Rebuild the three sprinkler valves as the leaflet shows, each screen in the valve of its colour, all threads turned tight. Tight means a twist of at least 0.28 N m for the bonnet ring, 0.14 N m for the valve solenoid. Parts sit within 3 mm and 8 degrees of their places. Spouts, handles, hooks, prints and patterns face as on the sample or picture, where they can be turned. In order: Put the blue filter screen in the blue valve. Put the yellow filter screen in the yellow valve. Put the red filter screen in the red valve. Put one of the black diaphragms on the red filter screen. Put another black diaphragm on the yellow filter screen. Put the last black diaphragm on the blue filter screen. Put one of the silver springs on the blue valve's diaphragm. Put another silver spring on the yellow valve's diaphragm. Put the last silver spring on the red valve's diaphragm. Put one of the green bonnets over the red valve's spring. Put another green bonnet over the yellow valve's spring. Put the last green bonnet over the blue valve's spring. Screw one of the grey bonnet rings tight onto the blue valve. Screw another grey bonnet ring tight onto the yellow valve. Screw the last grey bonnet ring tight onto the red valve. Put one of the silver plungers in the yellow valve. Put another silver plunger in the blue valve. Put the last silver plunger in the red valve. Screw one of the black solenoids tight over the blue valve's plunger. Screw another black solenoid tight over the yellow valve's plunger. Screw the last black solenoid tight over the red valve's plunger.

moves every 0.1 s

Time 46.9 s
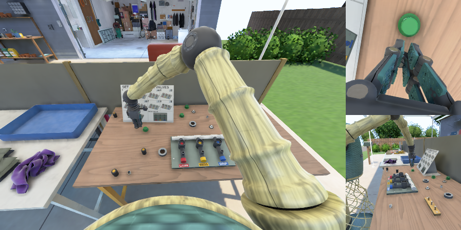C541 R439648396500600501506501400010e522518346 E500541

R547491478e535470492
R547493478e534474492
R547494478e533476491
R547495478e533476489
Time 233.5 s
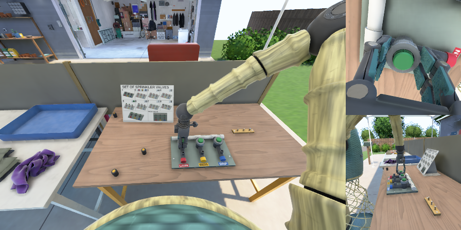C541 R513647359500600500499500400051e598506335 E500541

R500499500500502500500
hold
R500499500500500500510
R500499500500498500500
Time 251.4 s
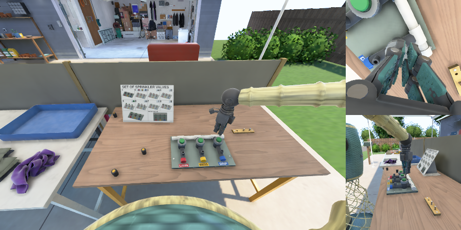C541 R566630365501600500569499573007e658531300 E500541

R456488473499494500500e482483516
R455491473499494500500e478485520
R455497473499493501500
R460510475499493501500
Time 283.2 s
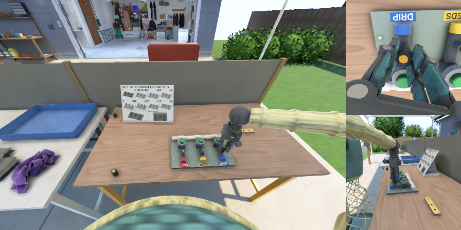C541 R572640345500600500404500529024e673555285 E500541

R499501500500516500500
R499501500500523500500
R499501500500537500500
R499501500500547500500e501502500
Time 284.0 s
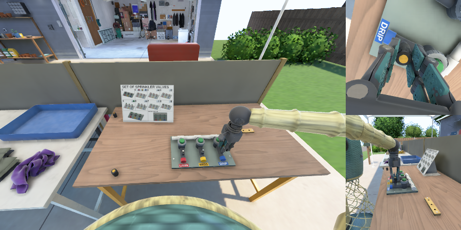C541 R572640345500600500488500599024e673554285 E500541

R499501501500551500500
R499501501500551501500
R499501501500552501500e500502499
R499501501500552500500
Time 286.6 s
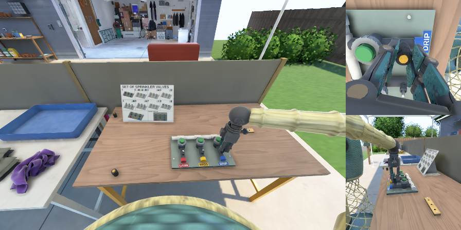C541 R572640345500600500476500403027e673554285 E500541

R500501500500493500500
R500501500501475500500
R499500500501458500500e500501500
R499499500500450500500
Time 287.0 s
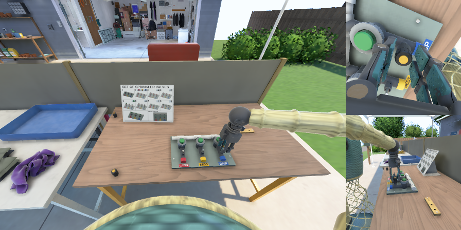C541 R572641345500600500520500402035e673554285 E500541

R500500501500448500500e500501500
R500500500500448500500
R500500500500448500500e500502500
R500500500500448500500
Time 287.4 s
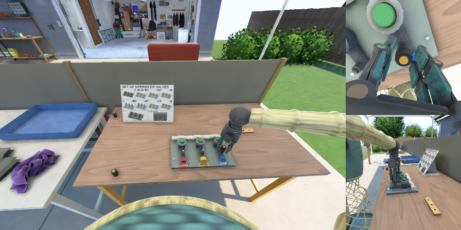C541 R572640345500600500584500445035e673554285 E500541

R500500500500449500500
R500500500501449500500e501501499
R499499500501448500500
R500500499500448499500e500501501
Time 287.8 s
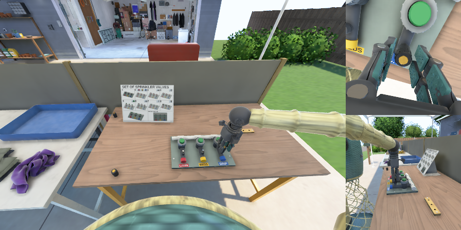C541 R572641345500600500598500520035e673555285 E500541

R500500500500448499500
R499500500500449500500
R500500500500449500500e500502500
R500500500500448500500
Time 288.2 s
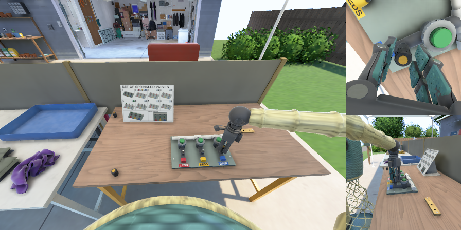C541 R572640345500600500555500583035e673555285 E500541

R500500500500448500500
R499500500500449500500e501501500
R499500500500448500500
R500500500500448500500
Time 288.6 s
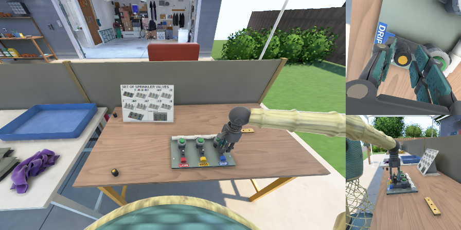C541 R572641345500600500480500598035e673555286 E500541

R500500500501449500500e502502498
R500500499501449500500
R500500499500448500500
R500499501500448500500e500501500
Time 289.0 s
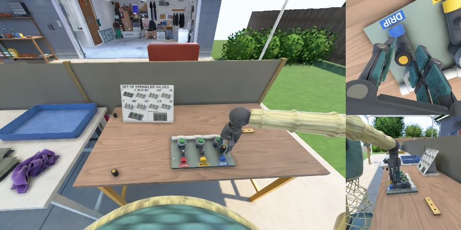C541 R572641345500600500417500555035e673555285 E500541

R499500501500449500500
R500500500500448500500e500502500
R500499500501448500500
R500500499500448500500
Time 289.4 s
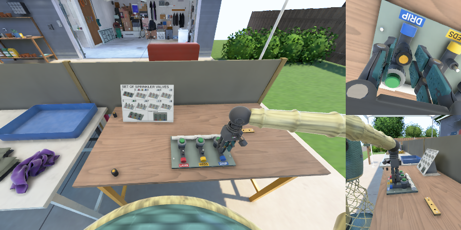C541 R572640345500600500402500480035e673555285 E500541

R500500500500448500500e499500501
R499500500500449500500
R500500500500461500500e501504500
R500500500500480500485
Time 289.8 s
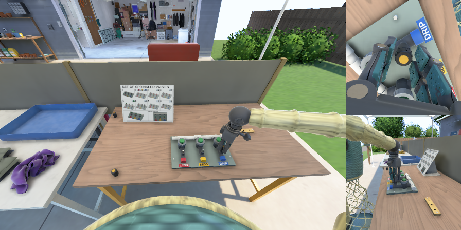C541 R572641345500600500434500425035e673556285 E500541

R500500500500506500500
R500500500500532500500
R500500500500546500500
R500500500500550500500e499499500
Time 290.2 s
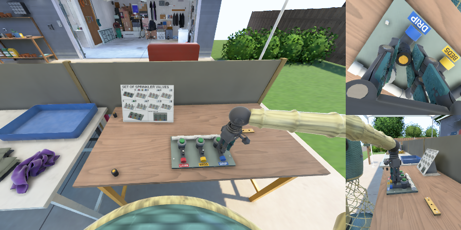C541 R572641345500600500406500465024e673555285 E500541

R500500500500550500494
R500500500500550500500e500502500
R499500500500548500500
R499500500500537500500
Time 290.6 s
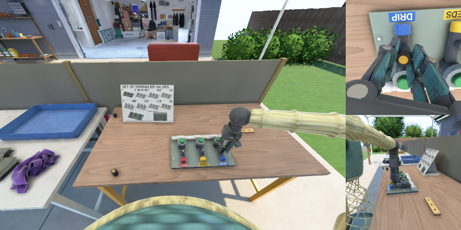C541 R572641345500600500406500535024e673556285 E500541

R499500500500524500500
R499500500500518500500
R499500500500516500500
R499500500500516500500e501504500
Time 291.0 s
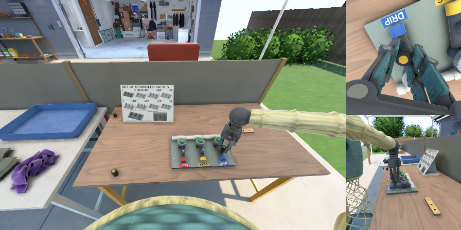C541 R572641345500600500420500560024e673555285 E500541

R499500500500517500500
R499500500500524500500
R499500500500537500500
R499500500500547500500
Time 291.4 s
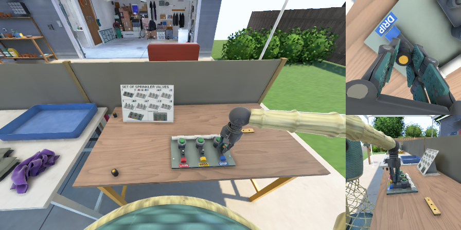C541 R572641345500600500447500585023e673555285 E500541

R499500500500550500500e501501500
R499500500500550501500
R499500500500550501500
R499500501500548500500
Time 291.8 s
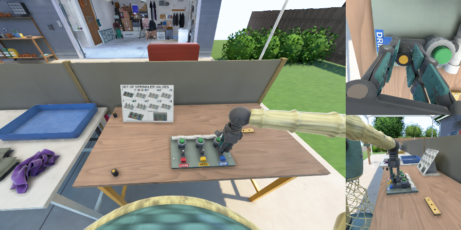C541 R572641345500600500528499596023e673555285 E500541

R499500501500537500500e501500500
R499500501500525501500
R499500501500519501500
R499500501500517500500
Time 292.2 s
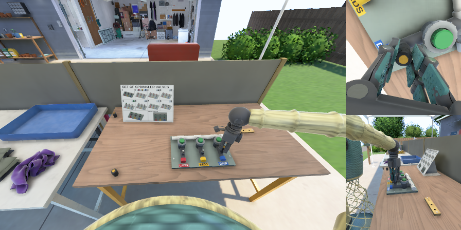C541 R572641345500600500562500578023e673555286 E500541

R499500501500516500500
R499500501500516501500
R499500501500523501500e501503499
R499500501500536501500
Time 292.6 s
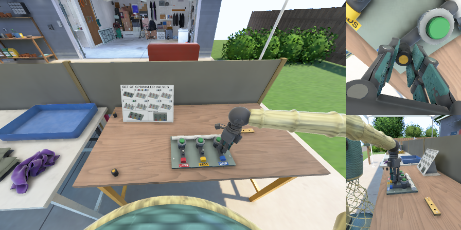C541 R572641345500600500584500554023e673555286 E500541

R499500501500542501500
R499500501500533501500e502502498
R499500501500522501500
R499500501500517501500
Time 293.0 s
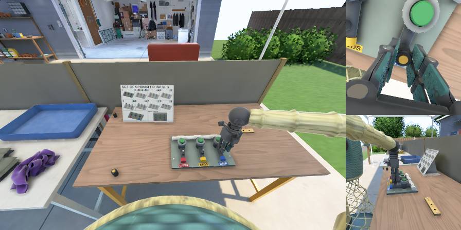C541 R572641345500600500599500511023e673555286 E500541

R499500501500517501500
R499500501500517501500
R499500501500517501500
R500500501500526500500e500503500
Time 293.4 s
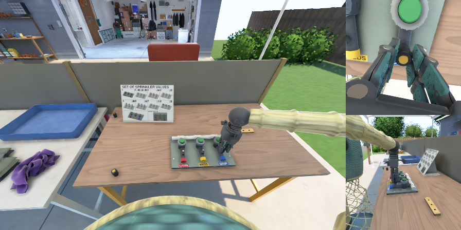C541 R572641345500600500599500484023e673554286 E500541

R500500501500540500500
R500500501501548501500
R500500501500550500500e500499500
R500500501500550500500
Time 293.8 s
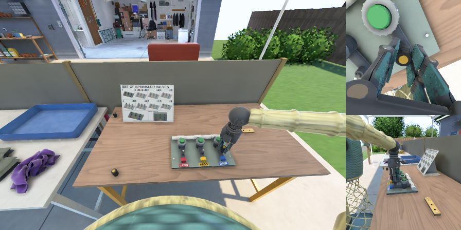C541 R572641345500600500564500423023e673554286 E500541

R500500501501550500500e501502499
R500500501500547500500
R500500501500535500500
R500500501501523500500
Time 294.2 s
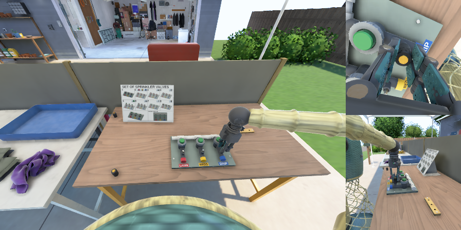C541 R572641345500600500513500401023e673554286 E500541

R500500501501518500500
R500500501500517500500
R500500500500516500500
R500500500501516500500e500502499
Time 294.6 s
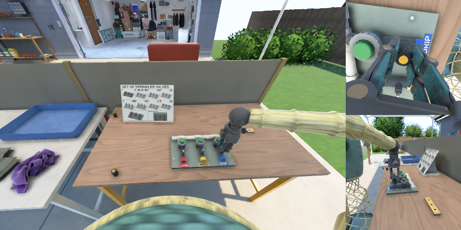C541 R572641345500600500483500401023e673554286 E500541

R500500500500512500500
R500500500500505500500
hold
hold
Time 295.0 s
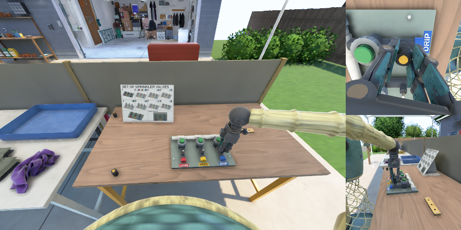C541 R572641345500600500476500403023e673554286 E500541

R500500500500498500511
R500500500500493500500
R500500500500476500500
R500500500501458500500e501503499
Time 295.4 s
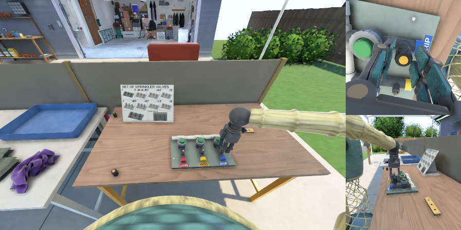C541 R572641345500600500501500400035e673554285 E500541

R499499500501450500500
R500500500500448500500e499501501
R500500500500448499500
R500500500500448500500e500502500
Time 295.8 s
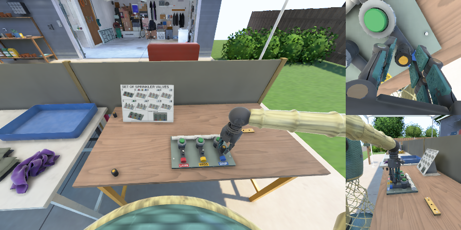C541 R572641345500600500572500430035e673554285 E500541

R499499500500449500500
R500500500500449500500
R500500500500448500500e500502500
R499500500500448500500
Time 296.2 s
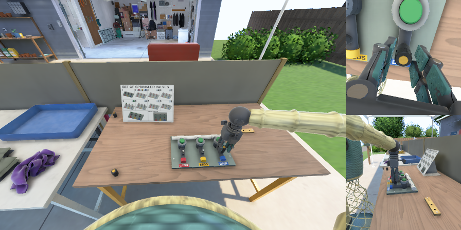C541 R572641345500600500600500500035e673555285 E500541

R500500500501448500500
R500500500501448500500e499502500
R500500500500448500500
R500500500500448500500
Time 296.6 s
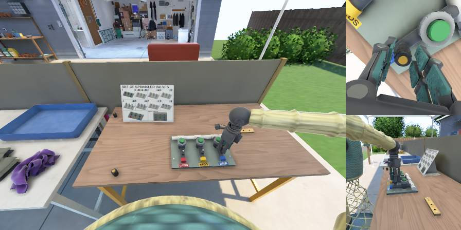C541 R572641345500600500577500564035e673555285 E500541

R499500500500449500500e500501501
R499500499500449499500
R500500500500448500500
R500499500501448500500e501503498
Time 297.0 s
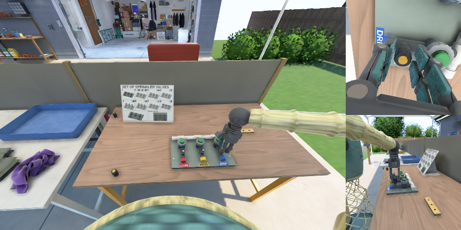C541 R572641345500600500499500600035e673555286 E500541

R500500500501448500500
R500500500500449500500
R500499501500449500500e500501500
R499500500500448500500
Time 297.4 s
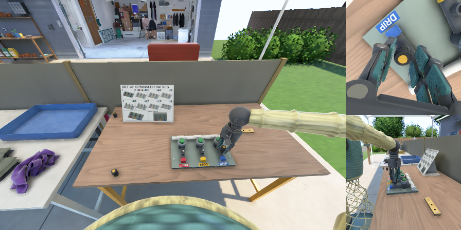C541 R572641345500600500429500571035e673555285 E500541

R500501499500448500500
R500500500500448500500e500501500
R499499500500448500500
R500500500501449500500
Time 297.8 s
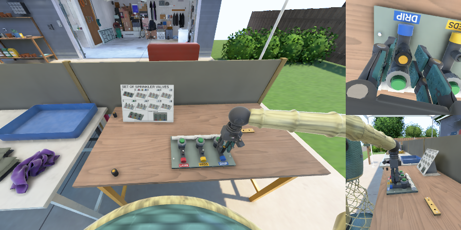C541 R572641345500600500400500500035e673555285 E500541

R500500500501449500500e501502499
R500500499500448500500
R500500500500448500500
R500499501500461500500e500501500
